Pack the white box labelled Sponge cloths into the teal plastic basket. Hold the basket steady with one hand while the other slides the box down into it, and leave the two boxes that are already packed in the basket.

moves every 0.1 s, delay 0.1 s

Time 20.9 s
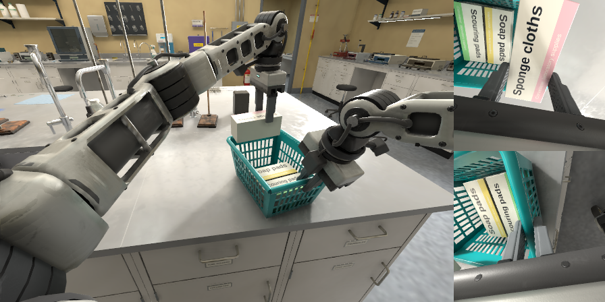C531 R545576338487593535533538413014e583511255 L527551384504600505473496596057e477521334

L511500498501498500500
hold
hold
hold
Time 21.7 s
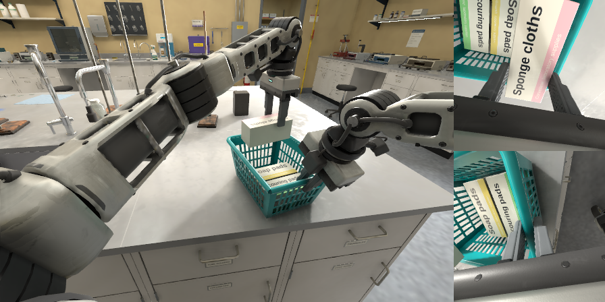C531 R545576338487593535533538413014e584511255 L535555383504600506466496594057e483521332

L498540505498500501500
L498541505498499502500
L500539504498500502500
L501535503498500501500
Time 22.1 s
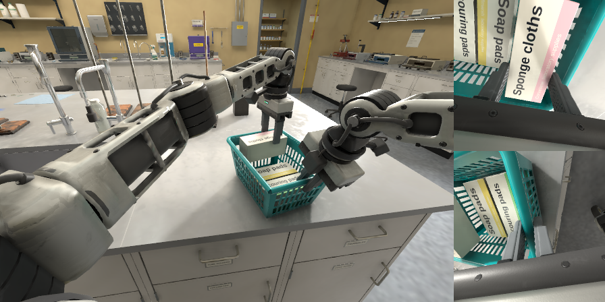C531 R545576338487593535533538413014e584511255 L534571385502600502465498594057e484529333

L500528502
L500520500499500501500
L500513500
L500511500
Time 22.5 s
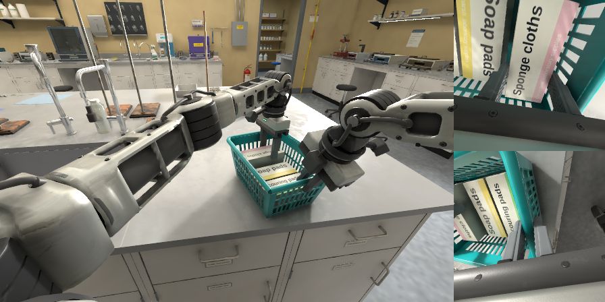C531 R545576338487593535533538413014e584511255 L534583386501600500465500594057e486535333

L499509500
L499508500
L500507500
L500507499
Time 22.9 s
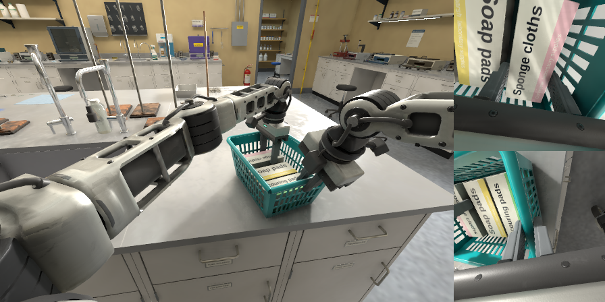C531 R545576338487593536533538413014e584511255 L535587386500600500465500594057e486537333

hold
hold
L500500500
hold
R500500500500500500496 L500500500500500500504
